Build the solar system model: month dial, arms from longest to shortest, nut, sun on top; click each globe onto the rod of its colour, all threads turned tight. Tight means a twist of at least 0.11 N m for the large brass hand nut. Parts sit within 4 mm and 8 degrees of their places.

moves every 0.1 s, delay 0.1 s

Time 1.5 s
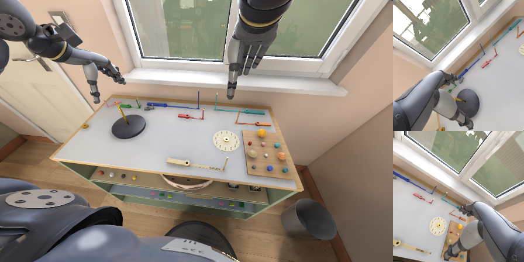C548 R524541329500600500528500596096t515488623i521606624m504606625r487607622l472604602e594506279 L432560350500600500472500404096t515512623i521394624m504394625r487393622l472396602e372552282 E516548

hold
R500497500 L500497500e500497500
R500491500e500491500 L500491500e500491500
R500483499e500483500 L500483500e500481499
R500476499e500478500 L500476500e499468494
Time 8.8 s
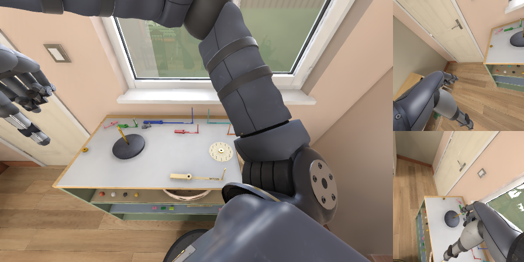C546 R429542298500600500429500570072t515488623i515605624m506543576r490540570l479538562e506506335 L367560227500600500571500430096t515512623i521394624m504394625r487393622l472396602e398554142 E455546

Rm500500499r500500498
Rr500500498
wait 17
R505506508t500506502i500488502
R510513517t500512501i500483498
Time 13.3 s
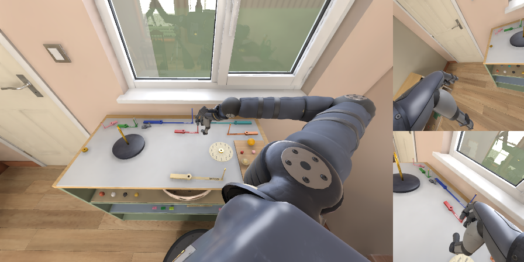C546 R508619368472595490458498591022t517521606i517573607m506544575r490540566l478539560e607558324 L367560227500600500571500430096t515512623i521394624m504394625r487393622l472396602e398553142 E455546

R544532485499504502500e519500460
R542533485499503502500e516500463
R536535487e510502473
R529535490e506504483
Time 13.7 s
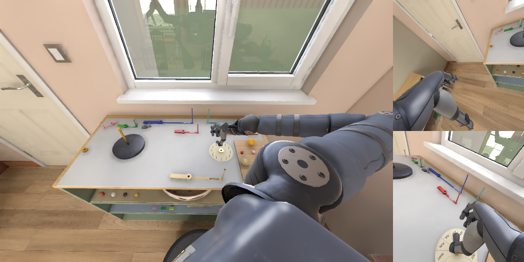C546 R527633363468594490464497593022t517521606i517573607m506544575r490540566l478539560e616558307 L367560227500600500571500430096t515512623i521394624m504394625r487393622l472396602e398554142 E455546

R518528494
R508520497
R501511499
hold
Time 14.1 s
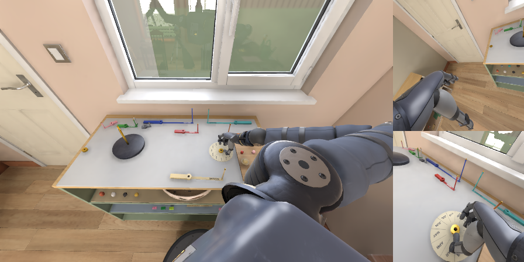C546 R536645359467594490464498593022t517521606i517573607m506544575r490540566l478539560e617560302 L367560227500600500571500430096t515512623i521394624m504394625r487393622l472396602e398553142 E455546

hold
hold
hold
R499504500
R498509500
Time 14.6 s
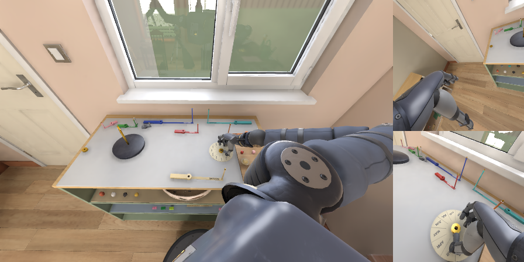C546 R536646359468594490464498593022t517521606i517573607m506544575r490540566l478539560e617562302 L367560227500600500571500430096t515512623i521394624m504394625r487393622l472396602e398553142 E455546

R498511500
R500510500
R500506500
R500502500
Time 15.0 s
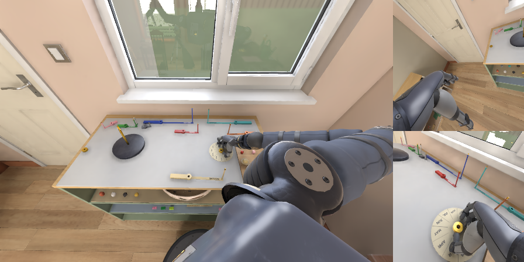C546 R535650359468594490464498593022t517521606i517573607m506544575r490540566l478539560e617565303 L367560227500600500571500430096t515512623i521394624m504394625r487393622l472396602e398553142 E455546

hold
Rt500504500i500496500
Rt500505500i500495500
hold
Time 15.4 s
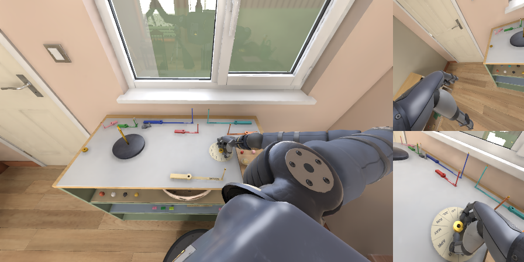C546 R535651359468594490464498593020t517523606i517571607m506544575r490540566l478539560e617565303 L367560227500600500571500430096t515512623i521394624m504394625r487393622l472396602e398553142 E455546

Ri501495500
Rt500502500i501495500
Ri501495500
Rt500503500i499500500
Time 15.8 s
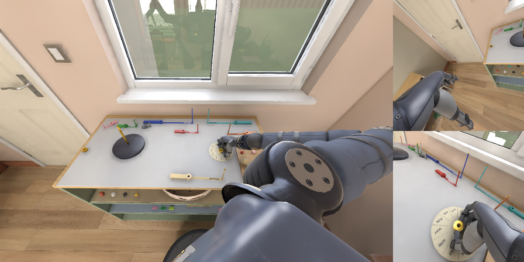C546 R535651359468594490464498593013t517526606i518565608m506544575r490540566l478539560e616565303 L367560227500600500571500430096t515512623i521394624m504394625r487393622l472396602e398553142 E455546

Rt500500499i500498499m500500499r500500499l501500499
Rt500504498i501495497m500500497r500500497l501500498
Rt501507497i502491496l501500497
R500498500t500505499i501495498m500500497r500500497
R500490500t500501499i500497499m500500497r500500497l501500497
R499480500m500500497r500500497
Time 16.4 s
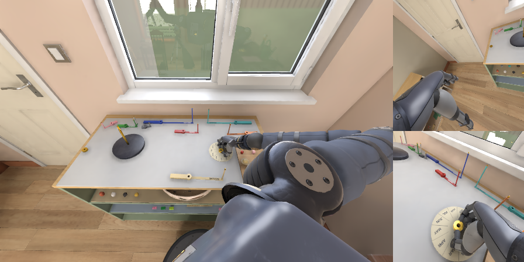C546 R535650359468594490465498593011t517528606i518564607m506544571r490540563l479539557e617564303 L367560227500600500571500430096t515512623i521394624m504394625r487393622l472396602e398553142 E455546

R498466502m500500497r500500497l500500498
R496455503m500500497r500500497l500500498
R492451506t500503499i501496498m500500497l500500498e501471498
R488451509i501495498m500500497r500501498l500501498e498480501
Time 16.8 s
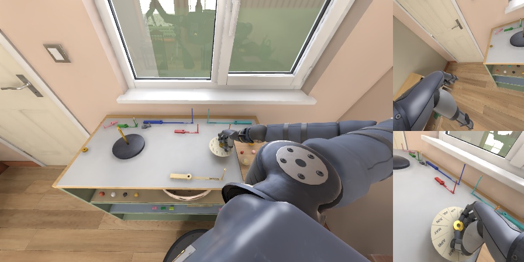C546 R534637360468594490465498593012t517528606i518564607m506544568r490540560l479539554e617555302 L367560227500600500571500430096t515512623i521394624m504394625r487393622l472396602e398553142 E455546

R481456516t500504499i501494498m500500497r500501498l500501498
R474463522500501500500t500505498i501493497
R465476526500502500500t500506497i501492496m500501498r500501499l500501499
R459486528500502501500l500501499
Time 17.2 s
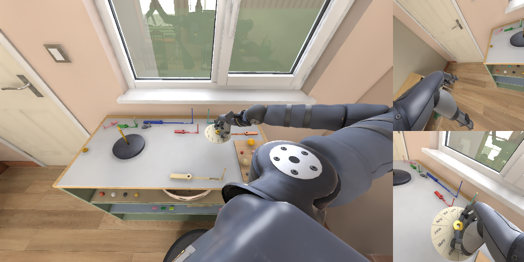C546 R526619366468594490465498594011t517528606i518564608m506544564r490541557l479540552e615550307 L367560227500600500571500430096t515512623i521394624m504394625r487393622l472396602e398554142 E455546

R454492524500502501500t501509497i502489496r499501499
R451493517500502500500r499501499l500501499
R450493510501503500500
R449493506501503500500
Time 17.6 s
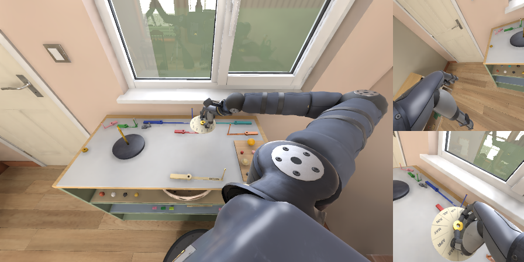C546 R504614376467594490468499595011t518528607i518564608m506545563r490542556l478542551e601555331 L367560227500600500571500430096t515512623i521394624m504394625r487393622l472396602e398554142 E455546

R448493502
R448494500500502500500
R448494498500503500500
R448494495e452502530
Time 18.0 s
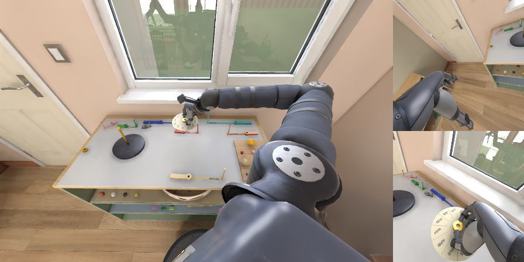C546 R482611377467594492472498596011t518528607i518564608m506545563r490542556l478542551e582558347 L367560227500600500571500430096t515512623i521394624m504394625r487393622l472396602e398554142 E455546

R448494494501502500500e450500526
R448494494501503500500e448500522 Le501497499
R448495495e447501518
R448496495500502500500e447501514
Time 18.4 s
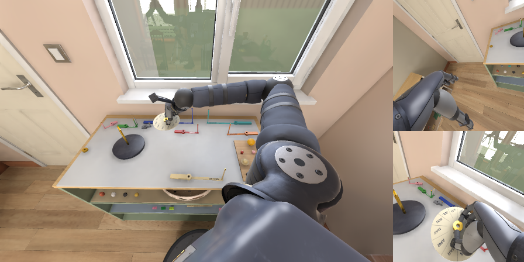C546 R459609375467594493475498597011t518528607i518564608m506545563r490542556l478542551e560558357 L367560227500600500571500430096t515512623i521394624m504394625r487393622l472396602e398554142 E455546

R448497496e447501510
R449498497500501501500e448500506
R453500498
R458502499
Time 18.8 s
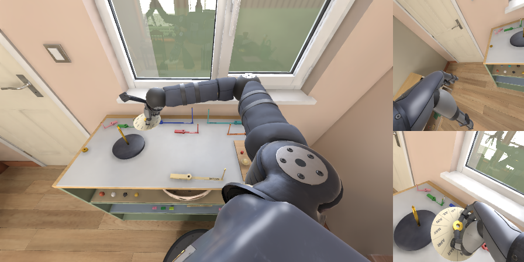C546 R439608374467594494477498597011t518528607i518564608m506545563r490542556l478542551e542558360 L367560227500600500571500430096t515512623i521394624m504394625r487393622l472396602e398553142 E455546

R469503500
R481503501
R492502501
R498501501t500509495r500501500
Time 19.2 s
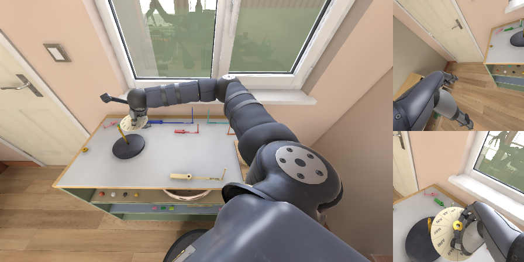C546 R425609373466594494477498597011t518528607i518564608m506545563r490542556l478542551e529559359 L367560227500600500571500430096t515512623i521394624m504394625r487393622l472396602e399553142 E455546

hold
hold
R489500496
R478500492
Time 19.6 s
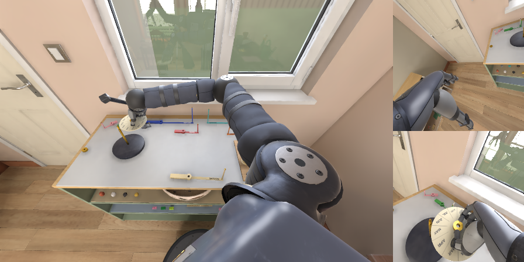C546 R424609374466594494477498597011t517528607i518564609m506545563r490543556l478542551e526559359 L367560227500600500571500430096t515512623i521394624m504394625r487393622l472396602e398553142 E455546

R471500489
R470500489e470498493
R472499490
R477499493
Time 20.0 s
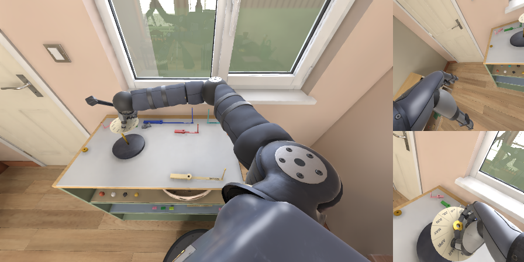C546 R412610369466594494477498597011t517528607i518564609m506545563r490543556l478542551e514559356 L367560227500600500571500430096t515512623i521394624m504394625r487393622l472396602e398553142 E455546

R487500496
hold
hold
hold
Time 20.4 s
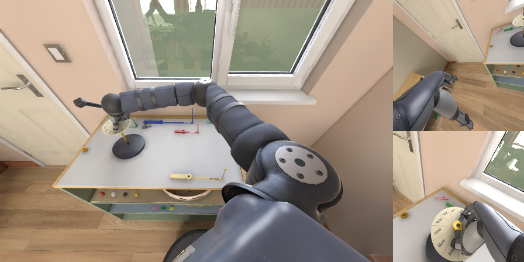C546 R407610368466594494477498597011t517528607i518564609m506545563r490543556l478542551e510560355 L367560227500600500571500430096t515512623i521394624m504394625r487393622l472396602e398553142 E455546

hold
hold
R500502500
R500504500
R501505500
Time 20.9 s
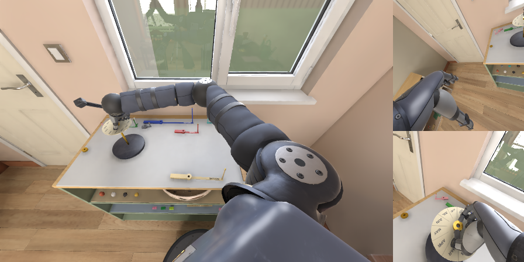C546 R407610368466594494477498597011t517528607i518564609m506545563r490543556l478542551e510560355 L367560227500600500571500430096t515512623i521394624m504394625r487393622l472396602e398553142 E455546

R501505500
R500506500
R500506500
R500508500
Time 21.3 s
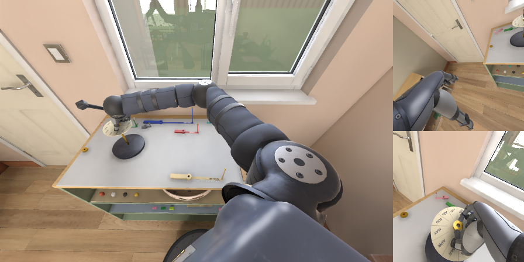C546 R407612368466594494477498597011t517528606i518564609m506545563r490543556l478542551e510561355 L367560227500600500571500430096t515512623i521394624m504394625r487393622l472396602e398553142 E455546

R500510500500500499500
R499501501500500500500
R500500501
hold
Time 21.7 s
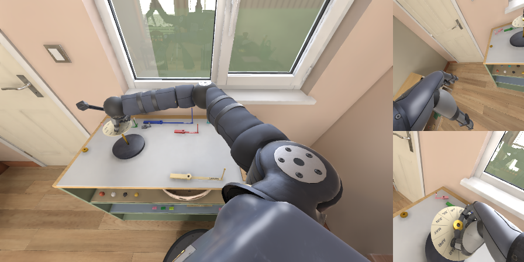C546 R407612368465594494477498597011t517529606i518564608m506545563r490543556l478542551e510562355 L367560227500600500571500430096t515512623i521394624m504394625r487393622l472396602e398553142 E455546

R500501500500500499500
R500501500
hold
hold
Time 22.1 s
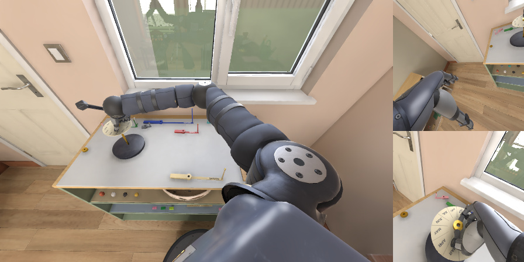C546 R407612368466594494477498597011t517529606i518564608m506545563r490543556l478542551e510562354 L367560227500600500571500430096t515512623i521394624m504394625r487393622l472396602e398553142 E455546

R500503500
R500505501
R501507501
R501510501
R500512501
R500501501t500508498i502488495
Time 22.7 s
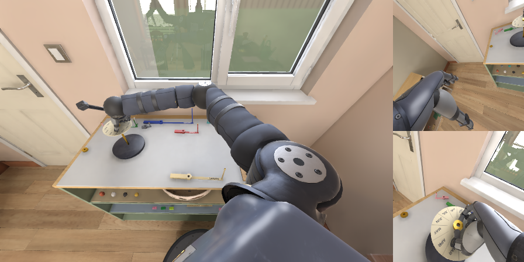C546 R406612368465594494477497597011t518529606i518565608m506545563r490543556l478542551e510562355 L367560227500600500571500430096t515512623i521394624m504394625r487393622l472396602e398553142 E455546

hold
hold
hold
hold
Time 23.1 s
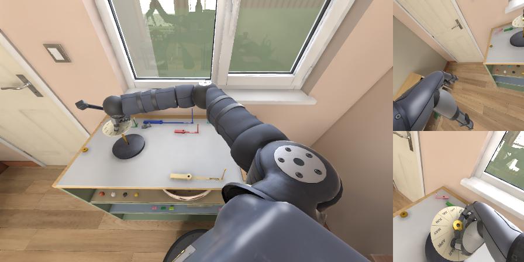C546 R407612368466594494477498597011t517528607i518564608m506545563r490543556l478542551e510562354 L367560227500600500571500430096t515512623i521394624m504394625r487393622l472396602e398553142 E455546

hold
R500501500
R501500500
R501499499
